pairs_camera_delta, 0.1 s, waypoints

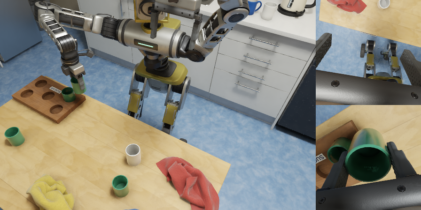R -363 -98 1103, -1 69 72, 70 52 -49, 58. L 41 -187 688, -11 81 58, -88 -35 32, 110. Base. Camera 1691, 1 -69 -72

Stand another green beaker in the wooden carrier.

R: position x=-56 y=-23 z=+20 rotation rx=-0.2 ry=+4.0 rz=+4.8 grip=-4 | L: position x=+0 y=+0 z=+0 rotation rx=+0.0 ry=+0.0 rz=-0.1 | base forward=+0 left=+0 turn_left=+0.0
